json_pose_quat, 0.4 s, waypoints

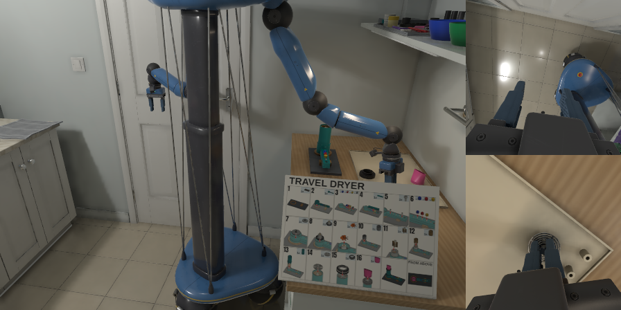R 243 -694 857, -4 -17 -99, -97 23 0, 10. L 80 564 990, 0 0 -100, 50 -87 0, 56. Base. Camera -1067 -945 1547, 70 58 -42, 64 -77 0
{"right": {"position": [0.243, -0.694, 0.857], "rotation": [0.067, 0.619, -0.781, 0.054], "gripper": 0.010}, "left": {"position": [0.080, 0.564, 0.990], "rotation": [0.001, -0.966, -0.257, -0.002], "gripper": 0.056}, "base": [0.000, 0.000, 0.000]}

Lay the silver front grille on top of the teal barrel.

{"right": {"position": [0.296, -0.587, 0.938], "rotation": [0.067, 0.749, -0.655, 0.076], "gripper": 0.000}}
